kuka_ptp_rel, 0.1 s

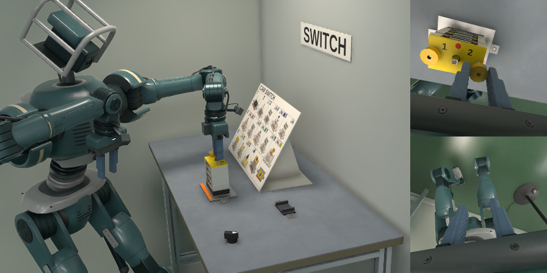R joints 111 41 -89 128 -58 92 -92, 276 -120 1023, -17 -1 -99, 0 -100 1, 33. L joints 90 62 -83 119 93 -97 -73, 390 255 951, 0 0 -100, 77 -64 0, 25. Torso joints 347. Base. Camera 1269 -998 1586, -56 75 -35, 82 57 -7

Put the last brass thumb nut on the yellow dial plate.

L: PTP_REL {A1 -0.38, A2 0.05, A3 -0.17, A4 0.04, A5 -0.40, A6 0.36, A7 -0.04}
L: GRIP(0.3)
